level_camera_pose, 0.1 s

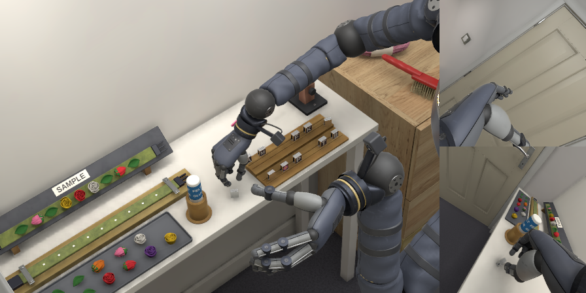R -94 1419 1216, 0 100 0, -85 0 -53, 7, tips 15 31 124, 16 63 125, 6 44 74, -10 40 66, -21 39 60. L -21 876 664, -100 -8 3, 3 -6 100, 96, tips 15 12 123, 21 -106 124, 4 -106 125, -13 -107 122, -28 -104 102. Base. Camera 1486, -7 73 68, 100 9 0
R477855554500600500415500447007t500500500i500500500m500500500r500500500l500500500 L495719416400492503503494600096t500500500i500500500m500500500r500500500l500500500 B500500500

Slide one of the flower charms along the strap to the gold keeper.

R476855554500600500439500421008t500499500
